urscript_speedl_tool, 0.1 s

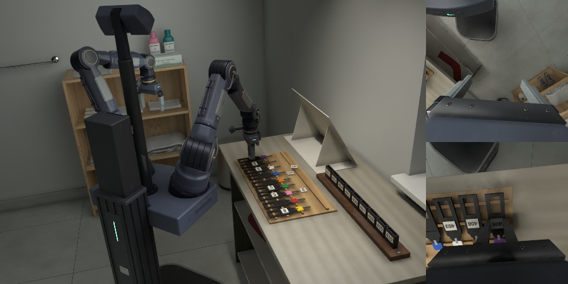R 112 915 1768, 0 100 0, -20 0 98, 27. L -347 683 1900, 0 100 0, -84 0 54, 110. Base. Camera 955, -3 43 90, 100 8 0

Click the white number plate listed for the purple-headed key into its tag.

speedl(in_tool([0.004, -0.002, 0.026, 0.00, 0.00, 0.00]), a=5) # right
rq_move(255) # right
speedl(in_tool([0.000, 0.000, 0.000, 0.00, 0.00, 0.00]), a=5) # left
rq_move(0) # left
set_base([0.000, 0.000, 0.00])
